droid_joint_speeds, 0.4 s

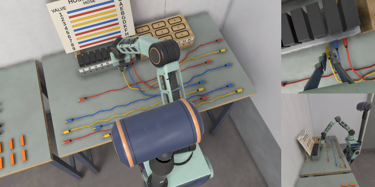R joints 8 43 26 95 -32 39 35, 602 106 55, 19 0 -98, 0 -100 0, 14. Torso joints 381. Base. Camera -208 216 1295, 44 -12 -89, -32 -95 -3

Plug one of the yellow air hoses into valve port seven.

[-0.01, 0.12, 0.00, -0.22, 0.02, 0.10, -0.08, 1.00, 0.000, 0.000, 0.000, 0.000]
